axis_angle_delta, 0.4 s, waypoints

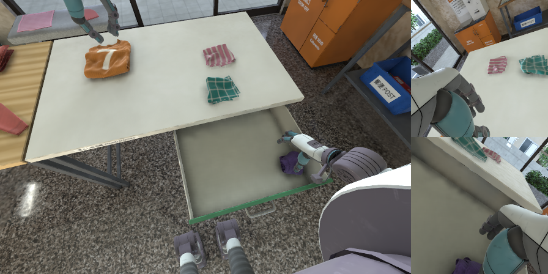R 330 -420 716, 4 0 -100, 100 3 4, 112, tips 21 -8 153, 30 124 154, 6 124 154. L 759 148 1062, 0 0 -100, -57 82 0, 27, tips 21 -34 153, 30 -82 154, 5 -82 154. Base. Head -15 64. Camera 201 -16 1354, 42 -11 -90, -26 -97 0

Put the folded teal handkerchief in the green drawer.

right position: -0.3 0.0 3.1; rotation: 0.03 -0.83 0.56 4.3; gripper: 11.2; thumb: 0.0 0.0 0.0; index: 0.0 0.0 0.1; middle: 0.0 0.0 0.0
left position: 0.0 0.0 0.0; rotation: 0.64 0.33 -0.70 0.8; gripper: 2.8; thumb: 0.0 0.0 0.0; index: 0.0 0.0 0.0; middle: 0.1 -0.1 0.0
base: 0.0 0.0 0.0
head: 0.1 -0.1
